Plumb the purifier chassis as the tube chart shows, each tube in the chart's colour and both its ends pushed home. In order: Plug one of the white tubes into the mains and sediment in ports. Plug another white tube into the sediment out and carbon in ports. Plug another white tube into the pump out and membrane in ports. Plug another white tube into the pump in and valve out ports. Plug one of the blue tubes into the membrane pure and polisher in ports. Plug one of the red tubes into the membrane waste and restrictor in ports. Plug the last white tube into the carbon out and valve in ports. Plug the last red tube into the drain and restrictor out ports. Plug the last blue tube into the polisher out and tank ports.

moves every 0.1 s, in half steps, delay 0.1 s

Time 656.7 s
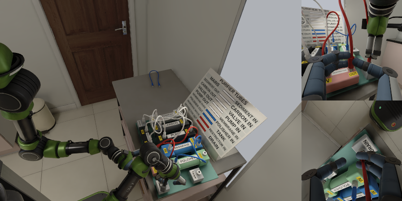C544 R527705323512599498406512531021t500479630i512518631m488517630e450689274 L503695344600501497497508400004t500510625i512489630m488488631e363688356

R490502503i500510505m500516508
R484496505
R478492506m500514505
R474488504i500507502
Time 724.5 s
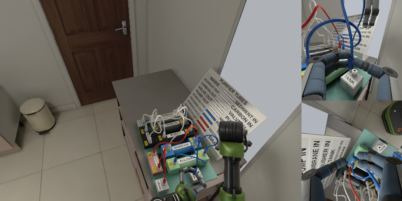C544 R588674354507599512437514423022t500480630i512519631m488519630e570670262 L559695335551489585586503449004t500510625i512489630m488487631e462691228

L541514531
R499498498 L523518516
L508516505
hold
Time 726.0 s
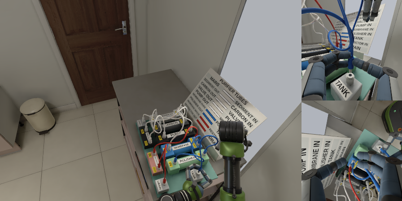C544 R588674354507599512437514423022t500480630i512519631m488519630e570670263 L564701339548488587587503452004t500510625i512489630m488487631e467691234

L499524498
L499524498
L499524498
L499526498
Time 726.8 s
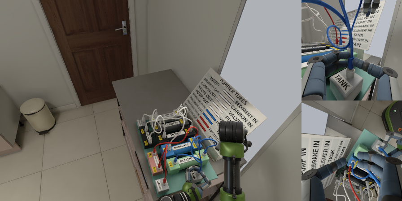C544 R587674354507599512437514423022t500480630i512519631m488519630e570669263 L564705339548488587587503452004t500509625i512489630m488487631e468690235

hold
L498512497503500501500
L497514495507500503500
L497518495
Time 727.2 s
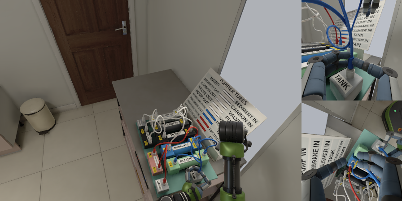C544 R588674354507599512437514423022t500480630i512519631m488519630e570669263 L564705339549487586587504452004t500509625i512489630m488487631e468691235

L495526496
L495532496
L495538496500500500500
Lm500521486
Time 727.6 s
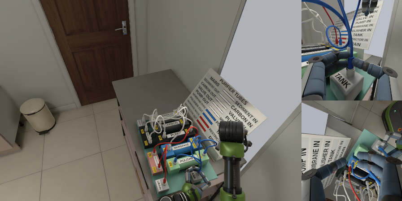C544 R588674354507599512437514423022t500480630i512519631m488519630e570669263 L564706339549485586587506452004t500509624i512489631m488487631e468690236

hold
L494530494
hold
hold
R505496497 L495520496i500520486
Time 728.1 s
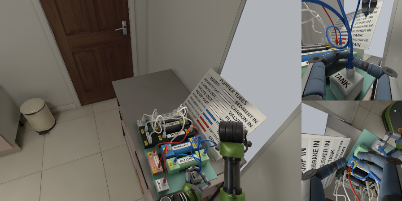C544 R587674354507599512437514423022t500480630i512519631m488519630e570669263 L564706339549484586587506452004t500509624i512489631m488487631e469690236

R509492492 L498512497498500501500t500489492i500514490m500515490
R515488486 L498504497500500500500t500502501i500501496m500502496
R519484478 L499500498t500512505i500492499m500493499
R519480471 L499498498t500514505i500490499m500492499
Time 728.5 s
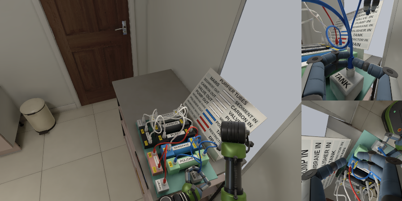C544 R589673353507599512437514423022t500480630i512519631m488519630e571670262 L564707339549485586587506451010t500513626i512486630m488485630e468691236

R516476466 L501494497t500513504i500491500m500492500
R512474459 Lt500505501i500495500m500496500
R507476455 Lt500501500i500499500
R504478455 L498496497t500498500m500500501
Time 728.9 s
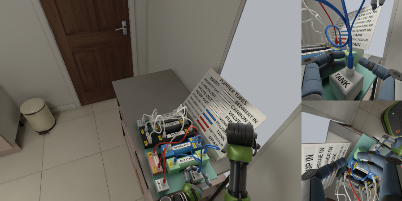C544 R592669347507599512438514423022t500480630i512519631m488519630e572671260 L564706339549484586587506451028t500524630i512478630m488478630e468691236

R502480456 L497496495
R502480458 L489498483t500499500
R501480457 L480498465m500501500
R500480460 L465490439
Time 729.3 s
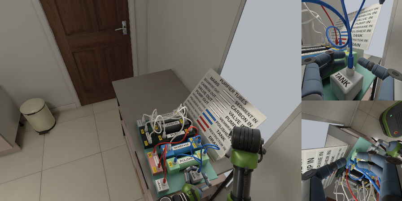C544 R592666341507599512437514423022t500480630i512519631m488519630e573673258 L563706337549484586587506452026t500522630i512478630m488478631e467691234

R500480460 L455476419
R499482465 L452464414
R499486469 L455458419
R500490478 L464462437
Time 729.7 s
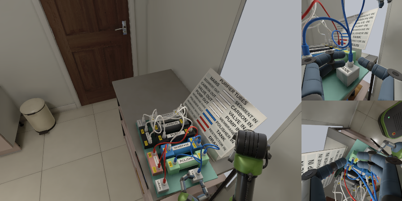C544 R592664335507599512438514423022t500480630i512519631m488519630e573674256 L557702325549485586587506452026t500522630i512478630m488479631e457691223

R501494483 L473468455
L484480472
hold
hold
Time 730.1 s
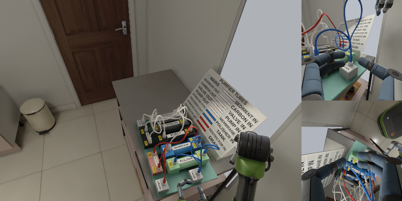C544 R592663333507599512437514423022t500480630i512519631m488519630e573674256 L553698319549485586587506452026t500522630i512478630m488479631e452690218

R499498498
hold
hold
hold
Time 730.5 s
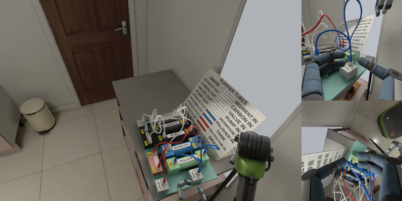C544 R592663333507599512437514423022t500480630i512519631m488519630e573674256 L553698319549484586587506452026t500522630i512478630m488479631e452690218

hold
hold
hold
hold
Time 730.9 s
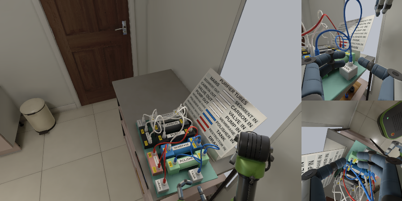C544 R592663333507599512437514423022t500480630i512519631m488519630e573674256 L553698319549484586587506452026t500522629i512478630m488479631e452690218

done
